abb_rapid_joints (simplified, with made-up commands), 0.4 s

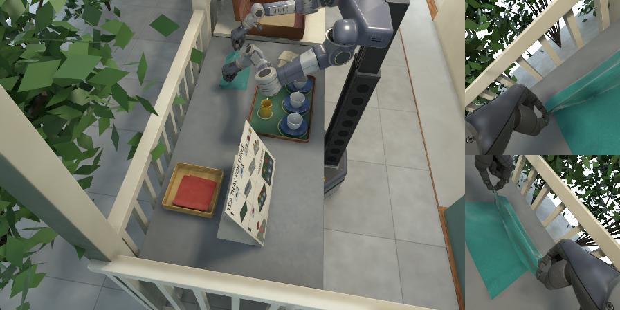R joints 60 52 -85 80 60 -50 -14, 560 -239 67, 3 2 -100, 87 49 4, 0, tips 16 40 123, 17 55 124, 7 45 63, -10 43 56, -22 42 51. L joints 19 68 -104 81 26 -64 84, 562 36 66, 7 2 -100, -100 -1 -7, 0, tips 16 -39 123, 16 -55 124, 7 -45 63, -10 -43 56, -22 -42 51. Torso joints 635. Base. Camera 309 1349 1270, 10 -56 -82, -98 -17 0
T_ROB_R: MoveAbsJ [60.0,52.0,-84.8,80.1,60.4,-49.6,-13.9], v10, fine, tool0;
T_ROB_R: g_MoveTo 0.0;
T_ROB_R: Set_thumb [15.8,40.2,122.9];
T_ROB_R: Set_index [16.6,55.0,123.8];
T_ROB_R: Set_middle [6.6,45.1,62.8];
T_ROB_R: Set_ring [-9.9,42.8,56.2];
T_ROB_R: Set_little [-22.1,41.9,51.1];
T_ROB_L: MoveAbsJ [19.4,67.6,-104.2,80.6,26.3,-63.8,83.9], v10, fine, tool0;
T_ROB_L: g_MoveTo 0.0;
T_ROB_L: Set_thumb [15.6,-39.2,122.6];
T_ROB_L: Set_index [16.5,-54.6,123.6];
T_ROB_L: Set_middle [6.9,-45.4,62.6];
T_ROB_L: Set_ring [-10.3,-42.9,56.0];
T_ROB_L: Set_little [-21.9,-41.7,51.2];
Set_torso [635.2];
Set_base [0.0,0.0,0.0];

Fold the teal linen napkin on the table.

T_ROB_R: MoveAbsJ [63.6,50.4,-88.4,82.8,58.2,-49.1,-13.0], v80, fine, tool0;
T_ROB_R: Set_thumb [16.1,45.4,121.0];
T_ROB_R: Set_index [17.1,50.1,122.2];
T_ROB_R: Set_middle [6.5,45.1,63.4];
T_ROB_R: Set_ring [-10.0,43.0,56.1];
T_ROB_R: Set_little [-21.5,42.2,51.8];
T_ROB_L: MoveAbsJ [20.3,65.9,-105.5,82.3,25.7,-64.3,85.1], v80, fine, tool0;
T_ROB_L: Set_thumb [16.0,-43.4,121.8];
T_ROB_L: Set_index [17.3,-50.8,121.9];
T_ROB_L: Set_middle [6.8,-45.5,62.6];
T_ROB_L: Set_ring [-10.7,-43.4,56.3];
T_ROB_L: Set_little [-21.4,-41.7,51.5];
Set_base [0.1,-0.1,0.0];
